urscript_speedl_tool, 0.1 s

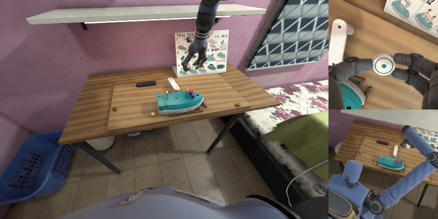R 172 341 647, -3 99 14, 85 -5 52, 33, tips 0 -29 158, 15 26 159, -15 26 160. Base. Head 3 48. Camera 479, 0 74 67, 100 0 0

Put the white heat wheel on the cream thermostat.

speedl(in_tool([-0.081, -0.127, -0.056, 0.01, -0.10, 0.79]), a=5)
rq_move(225)
set_thumb([0.000, 0.000, 0.000])
set_index([0.000, 0.000, 0.000])
set_middle([0.000, 0.000, 0.000])
set_base([0.000, 0.000, 0.00])
set_head([0.00, 0.00])
